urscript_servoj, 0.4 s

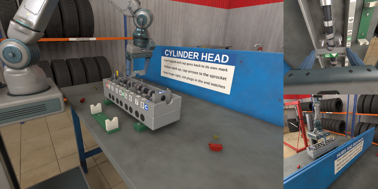R joints 27 28 -9 101 18 60 45, 483 -227 1003, 0 24 -97, -100 2 0, 83. Torso joints 544. Base. Camera 78 -841 1156, 54 77 -34, 82 -57 -1
servoj([0.4632, 0.4929, -0.1609, 1.7703, 0.3212, 1.0452, 0.7936])
rq_move(63)
set_torso([0.544])
set_base([0.000, 0.000, 0.0000])

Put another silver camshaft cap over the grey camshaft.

servoj([0.4665, 0.5061, -0.1573, 1.7852, 0.3252, 1.0201, 0.7764])
rq_move(86)
set_base([0.000, 0.000, -0.0003])
